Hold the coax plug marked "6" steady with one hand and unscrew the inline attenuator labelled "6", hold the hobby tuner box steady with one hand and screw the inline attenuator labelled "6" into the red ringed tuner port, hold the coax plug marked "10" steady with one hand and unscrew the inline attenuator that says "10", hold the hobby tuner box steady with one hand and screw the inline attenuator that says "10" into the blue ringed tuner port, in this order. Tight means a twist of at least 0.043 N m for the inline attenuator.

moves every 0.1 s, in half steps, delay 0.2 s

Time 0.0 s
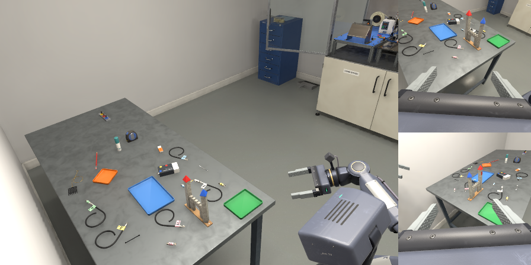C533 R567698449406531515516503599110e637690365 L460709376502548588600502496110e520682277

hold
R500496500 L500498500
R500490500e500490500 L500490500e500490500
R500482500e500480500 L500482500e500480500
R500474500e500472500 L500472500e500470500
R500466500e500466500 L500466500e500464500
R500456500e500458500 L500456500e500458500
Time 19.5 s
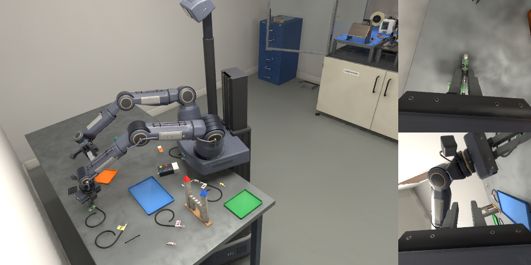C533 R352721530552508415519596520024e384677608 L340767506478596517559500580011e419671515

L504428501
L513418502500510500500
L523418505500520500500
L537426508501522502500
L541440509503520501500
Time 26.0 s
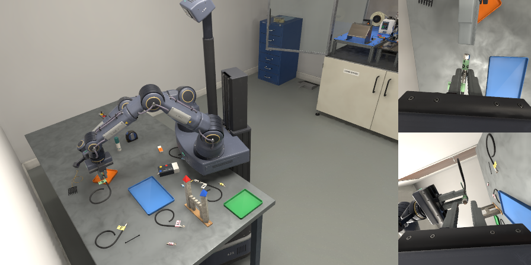C533 R359725521555504417520596518024e385682603 L367727509490598514583500555011e440631518

R511498490
R519498476501500502500
R524498471
R521500474
R515500482
R511500490
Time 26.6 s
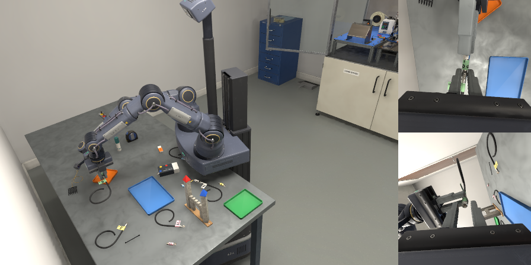C533 R362725517555504417520596518024e386681601 L366727509490598514583501555011e440631518

R507498495
hold
hold
R503498501500500500476
hold
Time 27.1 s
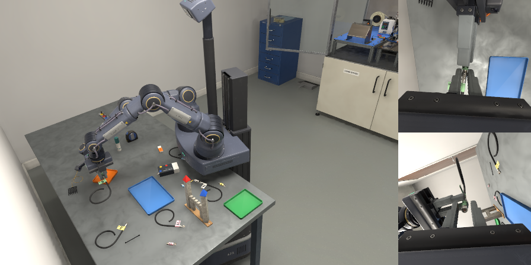C533 R364726514555504417520596518024e386681600 L366727509490598514583501555011e440631518

hold
hold
hold
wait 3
R503498501477498538500
R503498501452498576500
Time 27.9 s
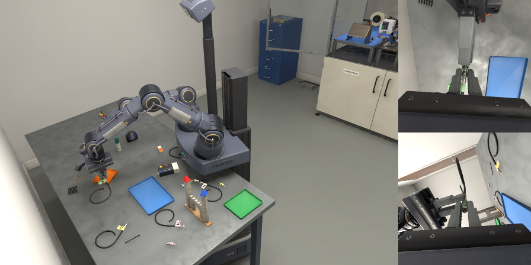C533 R364726514555504417520596518011e386681600 L366727509490598514583501555011e440631518

R503498501441496591500
R501498502439494591500e501512497 L503498501
R501498502441494591500
R503498501441496593500
R503498503441496591500
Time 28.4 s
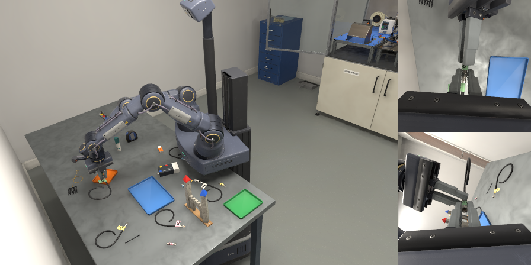C533 R364726514555504417454585474011e386681600 L366727509489598514583501555011e440631518

R503496503439494591500 L503498501499500498500
R501496502441494591500
R503498501439494593500
R503498501441496591500
R503498503439496591500e499508498
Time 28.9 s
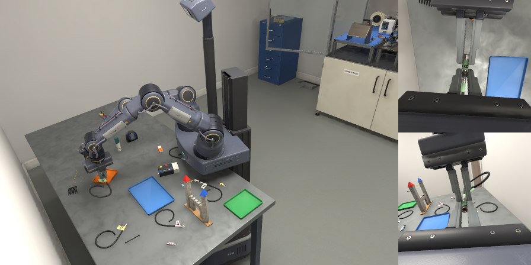C533 R364726514555504417417501445010e385681602 L366727509490598514583501555011e439631518

R503498503439494591500
R503496501441494591500
R503496501439494593500
R503498503441494591500
R503498503441494591500
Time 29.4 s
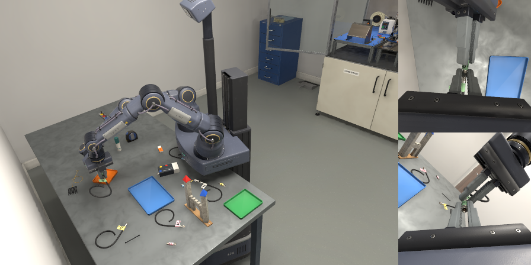C533 R364726514556504417458415467010e385682603 L367727509490599514583500555010e440631518

R503498501439496591500
R503498501439496593500
R503498501441494591500
R503498503441494591500e498510501
R503498503441496591500
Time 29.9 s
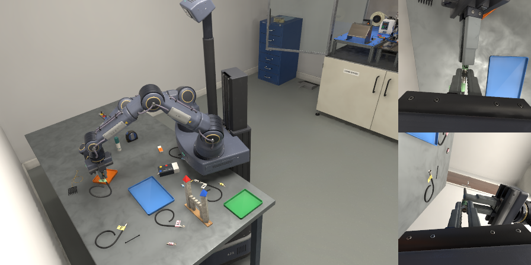C533 R364726514555505417539411521010e384683605 L367727509490599514583500555010e439631518

R503498501441496591500
R503498501441494593500
R501498502441494593500
R503498501441494591500e499510504
R503498501439496591500
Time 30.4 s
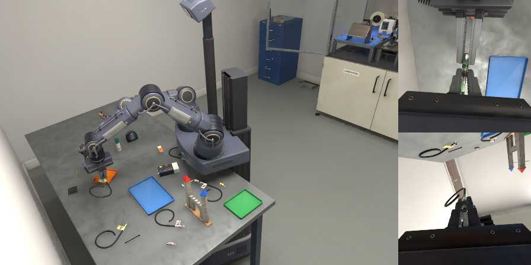C533 R364726514556505417583489555010e383684607 L367727509490599514583500556010e439631518

R503498501445496585510
R501498502465498552508
R503498501488498519500
R503498501
R503498501500500500500
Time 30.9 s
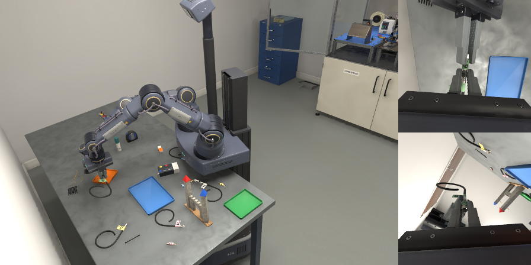C533 R364726514555505417564562546010e383685609 L366727509490599514583500555010e439631518

hold
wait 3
R503498501523502462500
R503498501548504426500e506496487
R503498501558506412500
R504496501558506410500
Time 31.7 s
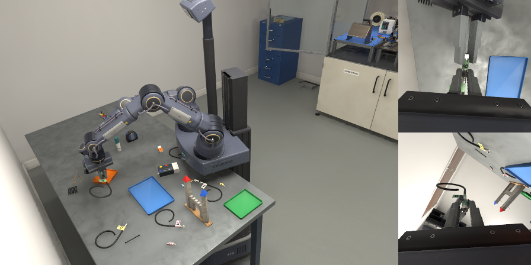C533 R363726514555505417569554549018e383685609 L367727509490599514583500555010e439631518

R503498501558506410500
R503498501556504413500
R503498501556504413500
R503498501558506410500
R503498501558506410500e506496487
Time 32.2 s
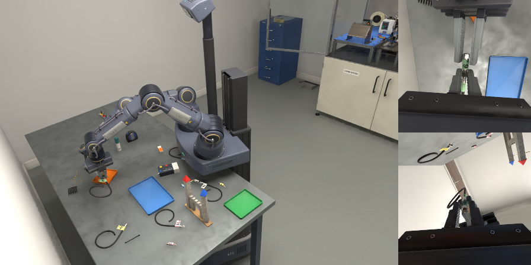C533 R364726514555505417580468551018e383683607 L367727509490599514583500555010e439631518

R503498501558506410500
R503498501558506412500
R503498501558504412500
R503498501558504410500
R503498501556506411500
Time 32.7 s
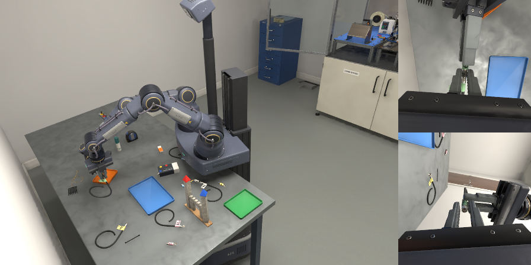C533 R364726514555505416516401504018e384681604 L367727509490599514583500555010e439631518

R501498502558506410500
R503498501558506410500
R503498501558506410500
R503498501558506410500e505500490
R503498501558506412500
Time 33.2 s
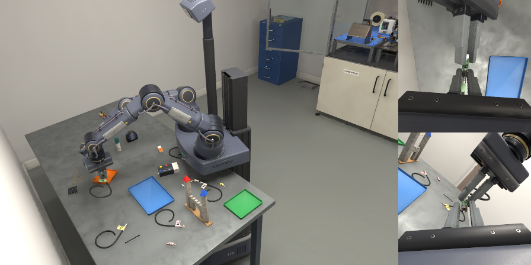C533 R364726514555505417440433456018e385682603 L367727509490599514583500555010e439631518

R503498501559504409500
R503498501556506411500
R503500501556506413500
R503498501556506413500
R503498501556506413500
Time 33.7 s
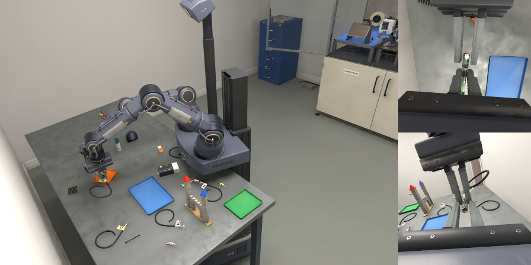C533 R363726514556505417418517446018e386681601 L367727509490599514583500555010e439631518

R503498501558506410500e503504490
R503498501559504409500
R503496501558504410500
R503496501554506418500
R503498501533504450500
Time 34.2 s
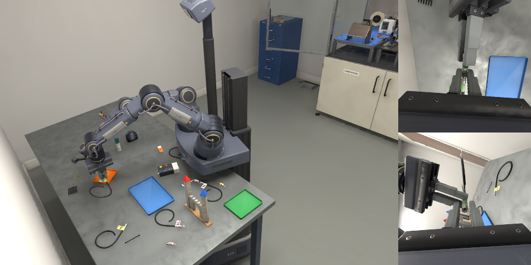C533 R364726514555505417472595487018e386681600 L367727509490599514583500555010e440632518

R503498501
R503500501501500497500
R503498501500500500481
hold
hold
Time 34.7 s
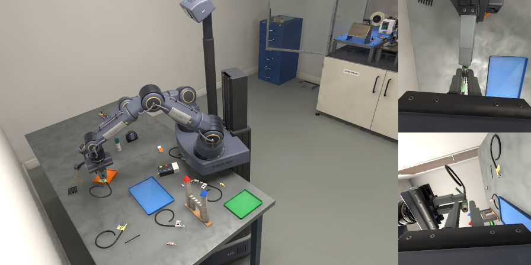C533 R364726514555505417511598513018e386680600 L367727509490599514583500555010e440631518

hold
hold
hold
hold
hold
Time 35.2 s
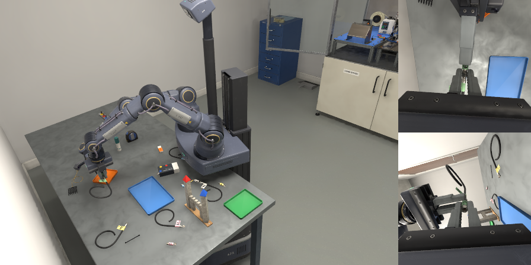C533 R364726514555505417511598513011e386680600 L367727509490599514583500555010e440631518

R503498501475498536500
R503498501450496575500e499508498
R503498501442494590500
R503498501441494593500
R503498501439494591500
R503498501441494591500
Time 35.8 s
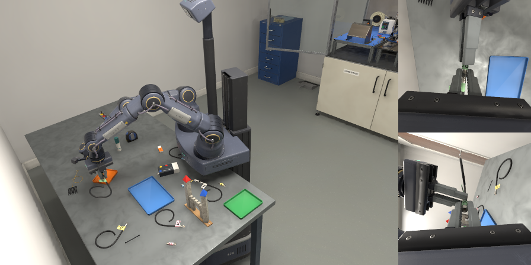C533 R364726514555505417468594485011e386680600 L367727509490599514583500555010e439631518

R503498501439494593500
R503498503441494591500e499506498
R503498501442494588500
R503498501441494593500
R503498501441494591500
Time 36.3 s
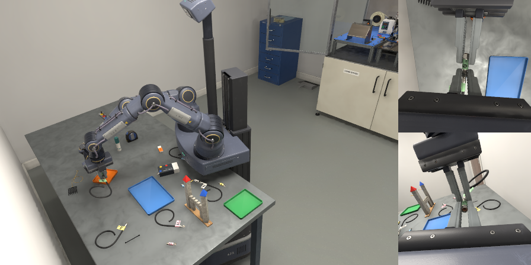C533 R364726514556505417417510445011e386681601 L367727509490599514583500555010e439631518

R503498501441494591500
R503498501441494591500
R503498501441494591500
R503498501442494590500
R503498501441494593500e499504503
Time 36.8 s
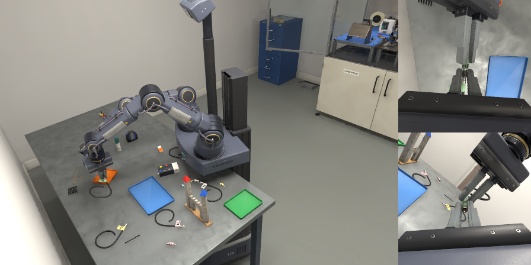C533 R364726514555506417452421462011e385681603 L367727509490599514583500555010e439631518

R501498502441494591500
R503498501439494593500
R503498501441496591500
R503498501441496591500
R503498501441494593500e497508499
